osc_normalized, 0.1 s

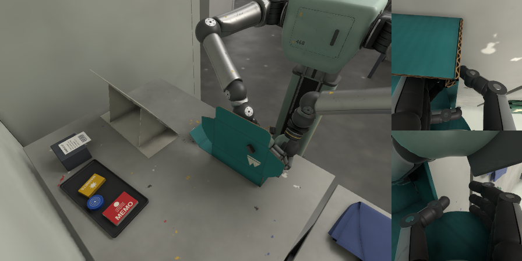R 569 119 904, 9 71 -70, 2 70 71, 31, tips 0 -21 142, 23 28 147, 0 28 146, -23 28 147. L 507 102 833, 44 -6 -90, 5 100 -4, 3, tips 0 10 141, 23 -13 145, 0 -11 145, -23 -11 145. Base. Camera 1096 234 1583, -52 -48 -71, -66 75 -3

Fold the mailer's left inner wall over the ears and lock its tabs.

[-0.004, 0.000, -0.026, 0.000, 0.000, 0.000, 0.31, 0.000, -0.009, 0.001, 0.000, 0.000, 0.000, 0.000, 0.000, 0.000, 0.000, 0.000, 0.000, 0.000, 0.000, 0.000, 0.000, 0.000, 0.000, 1.00, 0.000, 0.000, 0.000, 0.000, 0.000, 0.000, 0.000, 0.000, 0.000, 0.000, 0.000, 0.000, 0.000, 0.000, 0.000]
